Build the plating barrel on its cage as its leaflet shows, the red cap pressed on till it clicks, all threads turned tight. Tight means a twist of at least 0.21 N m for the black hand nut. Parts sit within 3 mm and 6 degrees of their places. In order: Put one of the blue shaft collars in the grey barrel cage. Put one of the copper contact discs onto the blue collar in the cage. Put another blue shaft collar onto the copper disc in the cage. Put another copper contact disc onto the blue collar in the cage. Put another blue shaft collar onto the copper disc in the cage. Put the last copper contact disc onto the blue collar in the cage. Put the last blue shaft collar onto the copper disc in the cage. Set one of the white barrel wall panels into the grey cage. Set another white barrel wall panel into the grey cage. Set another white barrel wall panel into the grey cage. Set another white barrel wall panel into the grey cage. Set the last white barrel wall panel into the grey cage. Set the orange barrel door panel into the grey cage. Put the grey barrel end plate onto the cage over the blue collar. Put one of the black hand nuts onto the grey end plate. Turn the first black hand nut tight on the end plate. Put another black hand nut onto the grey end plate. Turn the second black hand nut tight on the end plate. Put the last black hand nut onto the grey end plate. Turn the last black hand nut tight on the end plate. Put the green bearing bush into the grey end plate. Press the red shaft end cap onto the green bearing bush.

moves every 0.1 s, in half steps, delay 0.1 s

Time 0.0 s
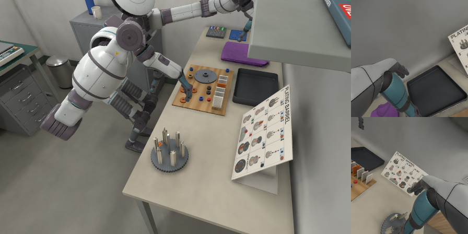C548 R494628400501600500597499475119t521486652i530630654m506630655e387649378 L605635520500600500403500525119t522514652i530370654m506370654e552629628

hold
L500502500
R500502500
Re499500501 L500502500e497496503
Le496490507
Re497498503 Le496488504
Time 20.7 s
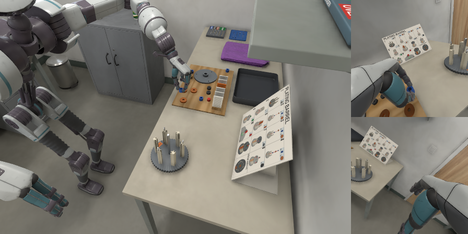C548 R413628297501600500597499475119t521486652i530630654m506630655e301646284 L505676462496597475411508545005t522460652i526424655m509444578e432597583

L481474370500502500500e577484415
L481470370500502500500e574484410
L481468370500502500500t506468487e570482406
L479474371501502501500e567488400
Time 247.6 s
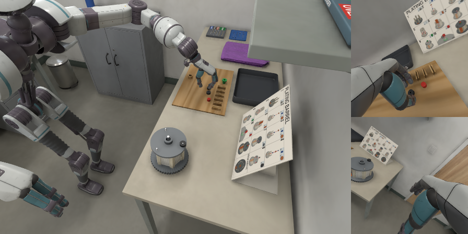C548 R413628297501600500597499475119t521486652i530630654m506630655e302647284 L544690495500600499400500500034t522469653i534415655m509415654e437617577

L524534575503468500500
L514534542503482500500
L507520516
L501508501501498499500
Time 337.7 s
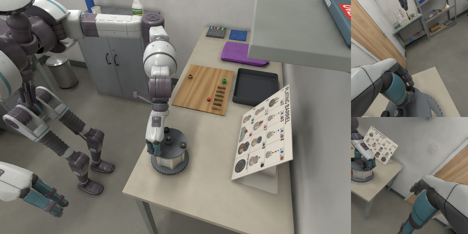C548 R413628297501600500597499475119t521486652i530630654m506630655e302647284 L480674367501600500516500599016t522460653i533423655m508423654e469615504

L503500497501566501500
L501500496501564501500t501473490i498514495m500512495
L500500497501552501500t500490497i499506498m500505498
L500500497501536501500t500501500i500499500m500499500
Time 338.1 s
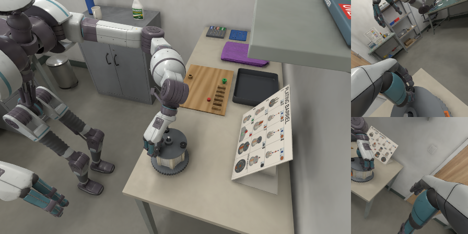C548 R413628297501600500597499475119t521486652i530630654m506630655e302647284 L480674367500600500557500582017t522460653i534423655m508423654e468624494

L500496497500508500500
L499492499500480500500i500499500m500499500
L499484501501454499500t500499500i500499500m500499500
L499476501501436499500t500500499i500497500m500497500
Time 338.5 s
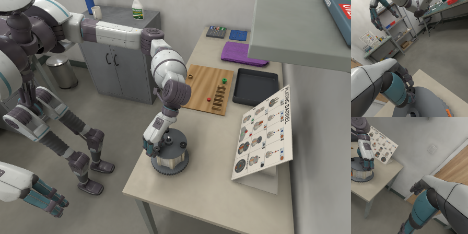C548 R413628297501600500597499475119t521486652i530630654m506630655e302647284 L480672367500600501548499588021t522463653i534421655m508422654e468623496

L499476501500428500500t500506500i500494500m500493500e505458554
L499484501497428500500m500495500e504456547
L500488500497430500500i500497500e501476535
L497494500497430500500m501500500e496522521
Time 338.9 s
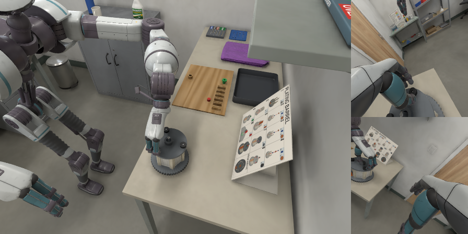C548 R413628297501600500597499475119t521486652i530630654m506630655e302647284 L480668367500600501497499600032t522468653i534416655m508416654e469615505

L497498500499426499500e491562506
L499498499500424497500e493554490
L500500497500420497500
L500498497500416497500
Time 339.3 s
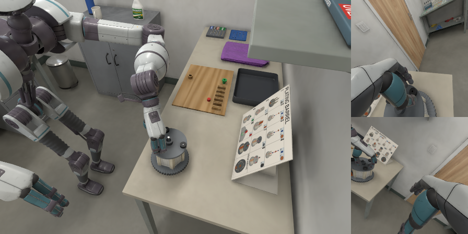C548 R413628297501600500597499475119t521486652i530630654m506630655e302647284 L480668367499600500443500582032t522469653i534416655m509416654e468625504

L499502499501410499500e500504441
L499500499501400499500
L499500499503400497500e496504402
L497502497504410499500e495492404
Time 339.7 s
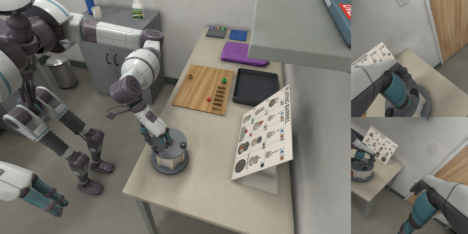C548 R413628297501600500597499475119t521486652i530630654m506630655e302647284 L479668367499600498403499526032t522469653i534416655m509416654e467627489

L497504497504428499500e499462419
L499510499504448499500e500452441
L499520501504468499500t500496500i500504500m500502501e502460462
L500526500503486497500t500493500i500507500m500506501e502464479
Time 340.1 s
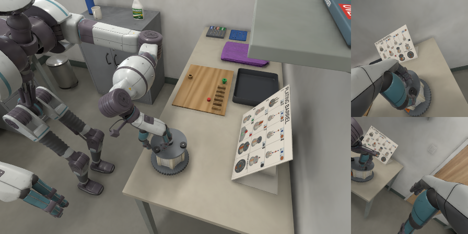C548 R413628297501600500597499475119t521486652i530630654m506630655e302647284 L479671366500600499401499485031t522468653i534416655m509416654e467620477

L501526501t500490500i500510500m500509500e501474490
L501512501t499495500i500506500m500506500e501484499
L499506501501500501500t500500499i500501499m500501499
Lt501488496i498506497m499505497
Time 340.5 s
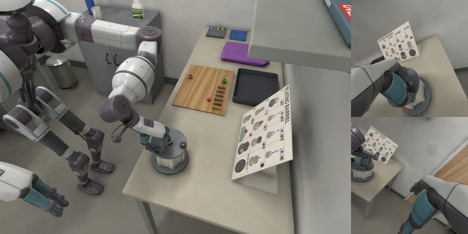C548 R413628297501600500597499475119t521486652i530630654m506630655e302647284 L479674367501600500401501483021t522463654i534422655m509422655e468616476

Lt502475492i497512496m499511495
L500502500500506500500t504466487i497517494m499516493
L500500500500518500500
L500500500500536500500i498517494m499516494
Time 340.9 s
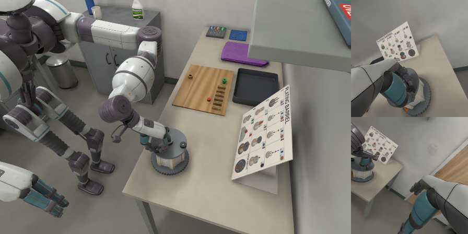C548 R413628297501600500597499475119t521486652i530630654m506630655e302647284 L479674367501600500401501489017t522460653i534423654m509423654e468616478

L501500501499558501500e510486561
L501500501499578501500t503468487
L501500501499594501500e507486595
L501500501499600501500
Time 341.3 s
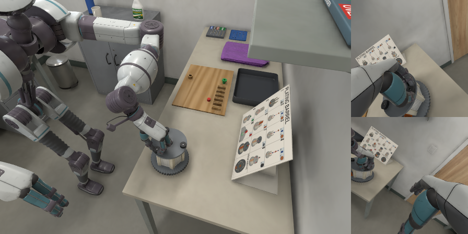C548 R413628297501600500597499475119t521486652i530630654m506630655e302647284 L479674367501600501409500542016t522460653i535423654m509423654e469612493

L500500500497594503500e500486574
L500500500497584503500e500474557
L500500500497576503500
L500500500497568503500
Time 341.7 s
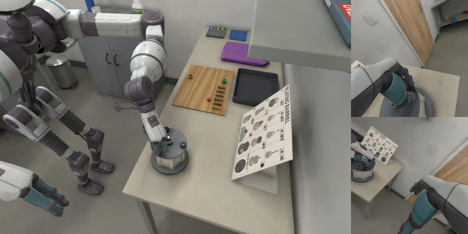C548 R413628297501600500597499475119t521486652i530630654m506630655e302647284 L480674367501600501453500588016t522460653i535423654m509423654e469608505

L500500500497564503500
L500500500500564503500
L500500497500564503500
L500500497499564501500
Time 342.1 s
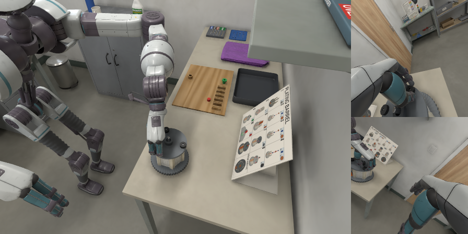C548 R413628297501600500597499475119t521486652i530630654m506630655e302647284 L480674367500600500500500600016t522460653i535424654m509424654e469611505

L500500497500564500500e496562467
L501500499503568500500e492572452
L500500497501570501500t503474491i497514496m500512495
L499500499501560501500t501490497i499505498m500505498
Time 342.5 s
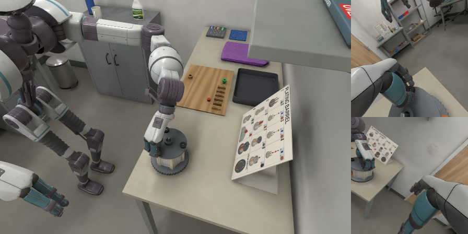C548 R413628297501600500597499475119t521486652i530630654m506630655e302647284 L480674367500600499548501588016t522461653i535424654m509424654e468624496

L499500499503540500500t499500500i500499500m500499500
L499498499503510500500t499500500
L499492501503482500500t499500500i500499500m500499500
L500482503501454499500t500499499i500499500m500499500e505474542
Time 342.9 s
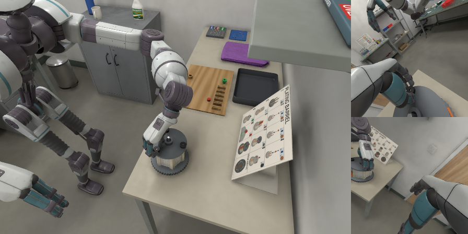C548 R413628297501600500597499475119t521486652i530630654m506630655e302647284 L480673366500600500557500582021t522464654i535422654m509422655e468625493

L500476503501434499500t500500499i500497500m500497500e507460558
L499478501500428500500t500505499i500494500m500494500e505458557
L499486501500428500500t500505500i499495500m500494500
L499488501499428499500e500478537
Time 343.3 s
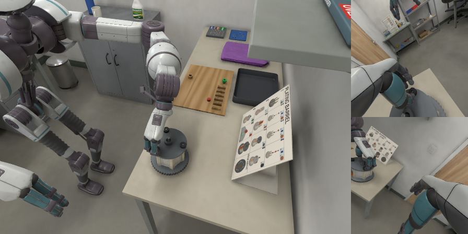C548 R413628297501600500597499475119t521486652i530630654m506630655e302647284 L480669367499600501510499599029t521467652i535417654m509417654e469616503

L500492500499428499500e496516524
L501498501499426499500t500501501i500499500e496528510
L500500500500424497500
L499498499500422497500
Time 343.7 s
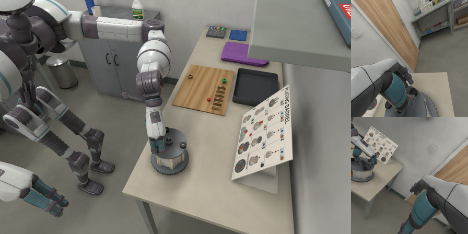C548 R413628297501600500597499475119t521486652i530630654m506630655e302647284 L480668367499600500457499590032t521469653i534416654m509416654e468619506

L499500499500418497500
L499500499500412497500e502502442
L500498497503402497500
L501498499503398497500e498500404
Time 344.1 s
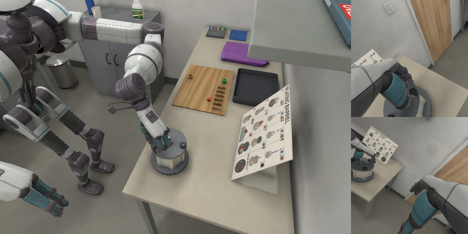C548 R413628297501600500597499475119t521486652i530630654m506630655e302647284 L479668367498600499411499545032t521469654i534416654m509416654e469620495

L500500497503408497500
L500504497504424496500e492500418
L500510500504446496500e495484438
L501516501503466497500t500496500i500502500m500503500e497478460
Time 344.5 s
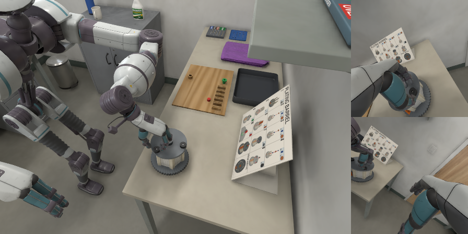C548 R413628297501600500597499475119t521486652i530630654m506630655e302647284 L479670366499600499400499490032t521469654i534416654m509416654e467620479

L501524501503484497500t500493500i500506500m500506500e497494477
L500528500501494499500t500490500i500509500m500509500e497506492
Lt500495500m500505500e499506496
L500504500t500500499i499500500m500502500
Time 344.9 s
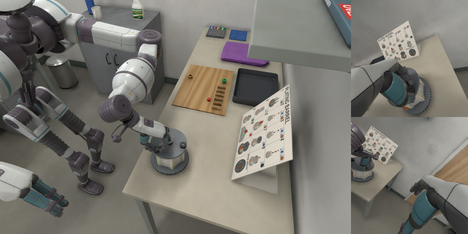C548 R413628297501600500597499475119t521486652i530630654m506630655e302647284 L479674367500600500402500483020t521463654i535422655m509422655e467620476

L500502500t501489497i499504499m500504498
Lt502476491i498510496m500510495
L500502500500506500500t504465486i497517494m499515493
L500500500500518500500m499515493
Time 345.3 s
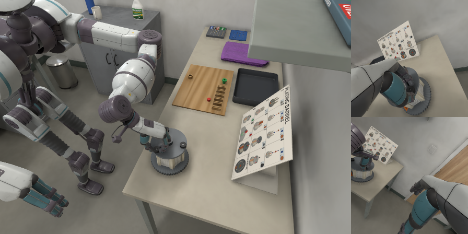C548 R413628297501600500597499475119t521486652i530630654m506630655e302647284 L479674367500600500401500484017t522460653i534422654m509423654e467620477

L501500501500534500500
L501500501500556500500e510484558
L501500501500576500500
L503500503499594501500e507488592
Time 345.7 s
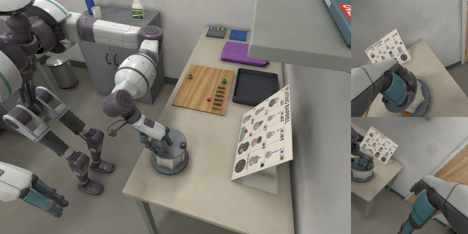C548 R413628297501600500597499475119t521486652i530630654m506630655e302647284 L479674367501600501403501523017t522460653i533422654m508423654e469617487

L503500503497600503500
L503500500497596503500e501482578
L503500500499588501500e501468558
L503500500499578501500
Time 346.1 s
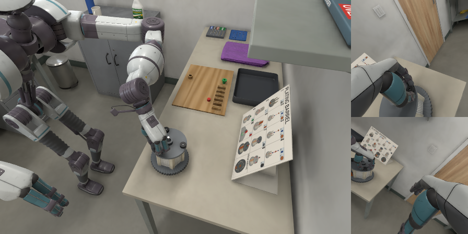C548 R413628297501600500597499475119t521486652i530630654m506630655e302647284 L479674367501600501441499581017t522460653i533422654m508423654e469612503

L503500500497570503500
L503500500497568503500
L501500499497566503500
L501500499500566503500t502468487
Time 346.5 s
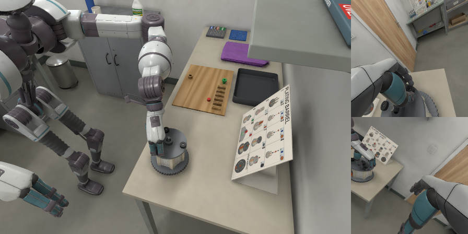C548 R413628297501600500597499475119t521486652i530630654m506630655e302647284 L480674367501600500489500599017t522460653i533422654m508423654e469613506

L501500499501566501500
L501500496501566501500
L503500497500570503500
L500500497500570503500t502477492i498512496m500511495
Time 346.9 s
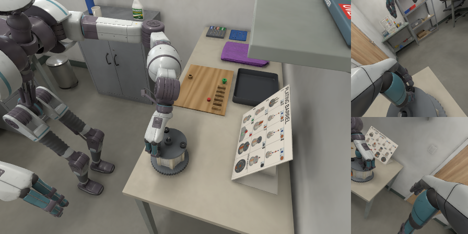C548 R413628297501600500597499475119t521486652i530630654m506630655e302647284 L480674367500600500538500592017t522460653i533422654m508423654e469620499

L500500497501556501500t500493498i500503499m500503499
L500498497501536501500t500501500i500499500m500499500
L499494499500506500500
L499488499501476499500i500499500m500499500
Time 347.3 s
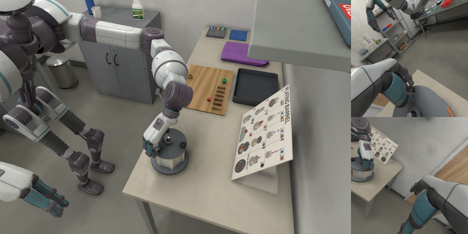C548 R413628297501600500597499475119t521486652i530630654m506630655e302647284 L480674367500600499561501579021t522463653i534421654m508422654e468623492

L499478501501448499500t500499500i500499500m500499500e505472545
L499474501500432500500t500502499i500497500m500496500e505458557
L499480501499430501500t500506500i500495500m500495500e504456552
L499486501499432501500i500496500m500495500
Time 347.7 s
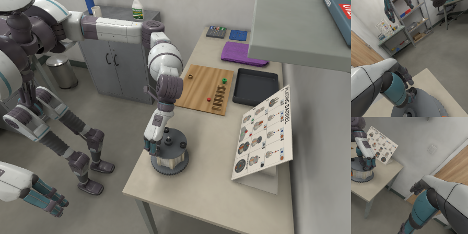C548 R413628297501600500597499475119t521486652i530630654m506630655e302647284 L480669367500600501520499598026t522465653i534418654m508419654e469615502

L499492501499432499500e501472533
L497494500499432499500e500482520
L497498500499432499500
L499498499499432499500
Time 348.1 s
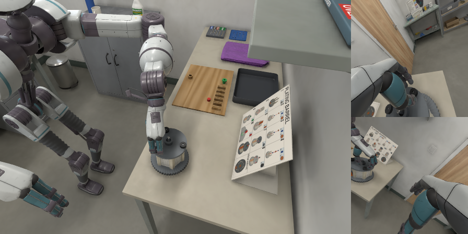C548 R413628297501600500597499475119t521486652i530630654m506630655e302647284 L480668367500600500470500595032t522468653i534416654m508416654e469610506

L499500499500428500500
L499500499501422499500e503494466
L499500499501414499500
L499500499503404497500e502498425
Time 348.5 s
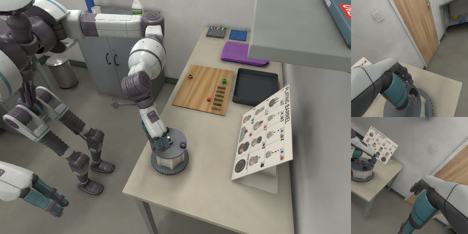C548 R413628297501600500597499475119t521486652i530630654m506630655e302647284 L479668367499600499423499563032t522468653i534416654m508416654e470610500

L499500499503398497500
L500500497503406497500m501500500e495504404
L500504497503422497500
L499510499506442497500
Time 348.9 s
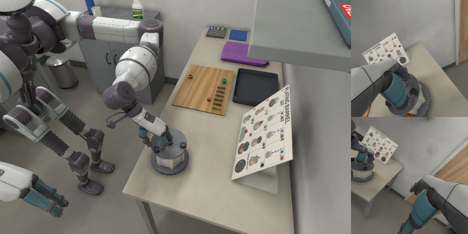C548 R413628297501600500597499475119t521486652i530630654m506630655e302647284 L479668366499600498400499501032t522468653i534416654m509416654e469612483

L499518501504462499500t500498500i500502500m500501500
L500526500504480499500t500495500i500505500m500505500e494512475
L500530500t500492500i500508500m500508500e496508487
L500518500i500507500
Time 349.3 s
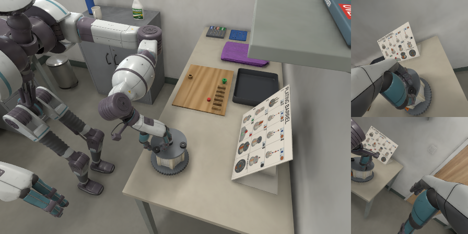C548 R413628297501600500597499475119t521486652i530630654m506630655e302647284 L479673367500600500401500483023t522464653i534420655m509420654e468615476

Lt500492498i499504499m499503499
Lt502480494i498508497m499508496
Lt503468488i497514495m499513494
L500502500500504500500t504469488i498515495m499514494
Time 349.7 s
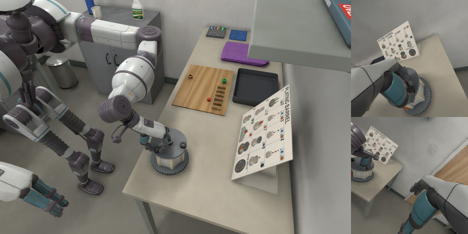C548 R413628297501600500597499475119t521486652i530630654m506630655e302647284 L479674366500600501401500483018t521460652i533422654m509422654e467615476

L500502500500514500500t504469488i498517494m499515494
L501502501500530500500
L501502501499552501500e510486555
L501502501499572501500
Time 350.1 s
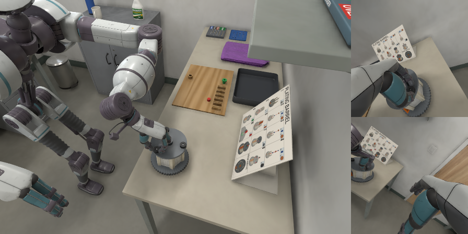C548 R413628297501600500597499475119t521486652i530630654m506630655e302647284 L479674367500600501400500506016t522460652i534423654m508423653e469613482

L501502501499590501500e508488591
L501502501499600501500
L501502501497596500500e500494582
L503502500496588501500e500474562
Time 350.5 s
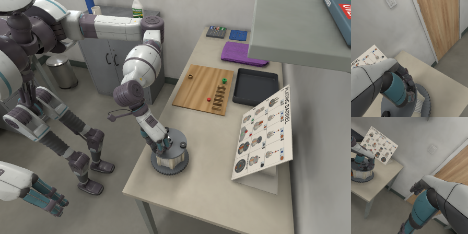C548 R413628297501600500597499475119t521486652i530630654m506630655e302647284 L479674367501600502426499568016t522460652i534423654m508423654e470611499

L501502499497580503500
L501502499497570503500
L501502499497566503500e499502518
L501502499497564503500
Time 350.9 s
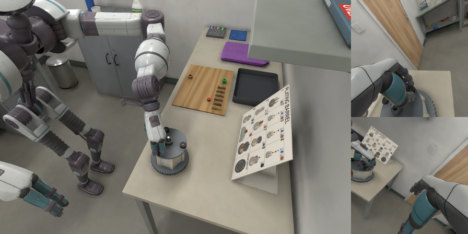C548 R413628297501600500597499475119t521486652i530630654m506630655e302647284 L480674367501600501473499596016t522460652i534423654m508424654e469607505

L501502499499564501500
L500502497499564501500
L500502497499564501500e496560476
L500502497500566503500e492580460
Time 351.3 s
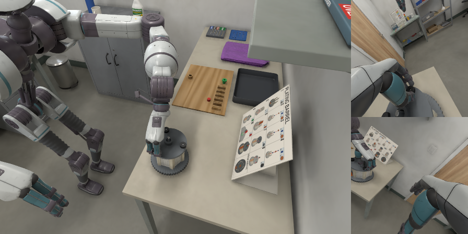C548 R413628297501600500597499475119t521486652i530630654m506630655e302647284 L480674367501600500520500598016t522460652i534423654m508424654e469615503

L500502497501572501500t502471489m500512495
L499502499501564501500t501486496i498508498m500506498
L497502497500548503500t500501500i500501500m500501500
L499500499501520501500i500499500m500499500
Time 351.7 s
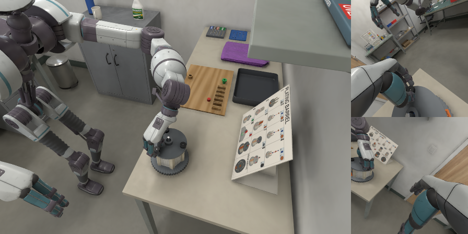C548 R413628297501600500597499475119t521486652i530630654m506630655e302647284 L480674367500600500561500580018t522462653i534423654m508424654e468624492

L500496500500490500500
L499486501500462500500t500499500i500499500m500499500
L499478501500438500500t500500499i500498500m500498500e505468554
L499474501500430500500t500505500i500495500m500495500e505456557
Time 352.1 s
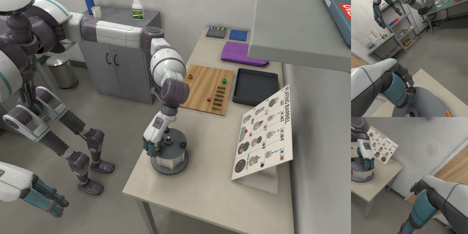C548 R413628297501600500597499475119t521486652i530630654m506630655e302647284 L480671367500600501540499592020t522462653i534421654m508422654e468621498

L499480501500430500500m500495500e504458550
L497488500499432499500m501496500
L497492500499432499500e498500527
L500494500497428500500e496528516
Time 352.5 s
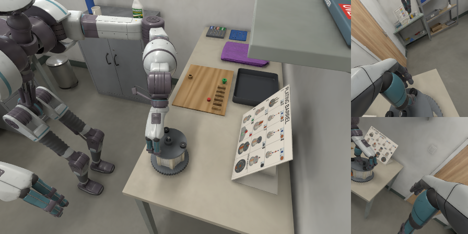C548 R413628297501600500597499475119t521486652i530630654m506630655e302647284 L479668367500600501489499599030t522467653i534416654m509417654e469615506

L500500500499426499500
L500498500500426497500m500499500
L497498497500422497500
L497500497500416497500
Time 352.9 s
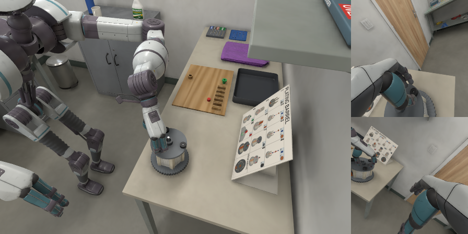C548 R413628297501600500597499475119t521486652i530630654m506630655e302647284 L479668367499600500438499578031t522468653i534416654m509416654e469618503

L500500497501406499500e502500434
L500500497501398499500
L500498497503404497500
L497502497503416497500i499500500e491508408
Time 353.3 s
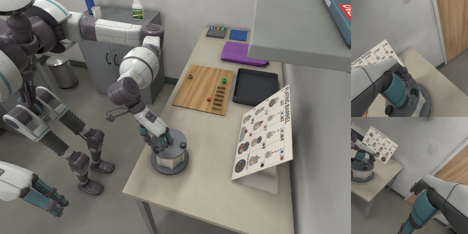C548 R413628297501600500597499475119t521486652i530630654m506630655e302647284 L479668367499600499402499519031t522468653i534416654m509416654e468620488

L499506499503436497500e493490428
L499514499504456499500i500501500e496476448
L501522501504474499500t500497500i500504500m500504500e497486469
L501528501t500493500i500508500m500507500e497502486
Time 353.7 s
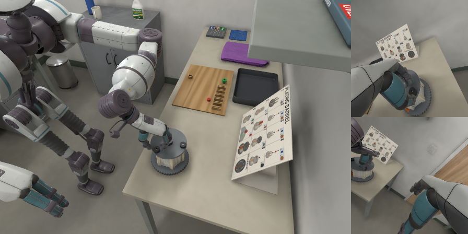C548 R413628297501600500597499475119t521486652i530630654m506630655e302647284 L479671366500600499401500484030t522467653i534417654m509416654e467618477

L500524500t500490500i500510500m500510500
Li500505500m500504500
Lt500501500i500501500m500499500
Lt501491497i499506498m500504498
